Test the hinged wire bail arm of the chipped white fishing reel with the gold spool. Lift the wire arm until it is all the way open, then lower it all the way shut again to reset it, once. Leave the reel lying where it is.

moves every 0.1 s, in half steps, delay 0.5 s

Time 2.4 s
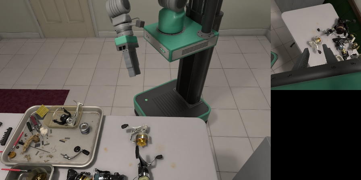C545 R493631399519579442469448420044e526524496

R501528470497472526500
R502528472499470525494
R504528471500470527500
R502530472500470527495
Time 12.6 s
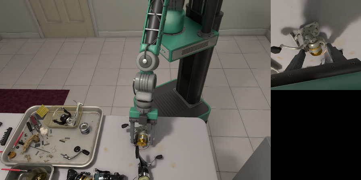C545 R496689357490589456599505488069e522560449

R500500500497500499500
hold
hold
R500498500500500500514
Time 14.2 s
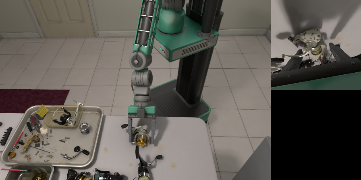C545 R496688358494573432599497489083e516561452

R504436540518500500500
R505440538516500501500
R503456530512500501500
R503472521508500498500
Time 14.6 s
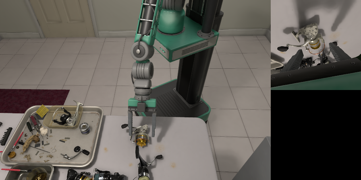C545 R497681361494578438599498488083e519553456

R501488511
hold
R500500500
hold
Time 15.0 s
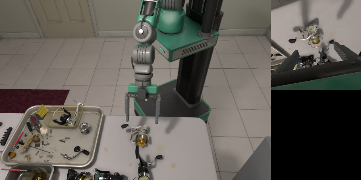C545 R498666370493585448599500487110e524541465

hold
hold
hold
hold
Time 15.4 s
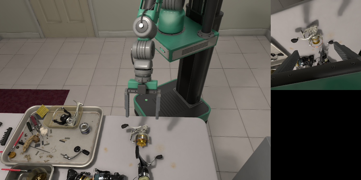C545 R498663372494587450599500487110e525539468

hold
hold
hold
hold
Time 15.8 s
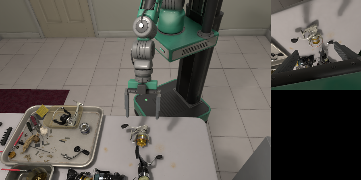C545 R498663372494587450599500487110e525539468

hold
hold
hold
hold
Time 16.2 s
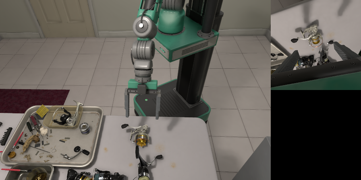C545 R498663372494587450599500487110e525539468

done
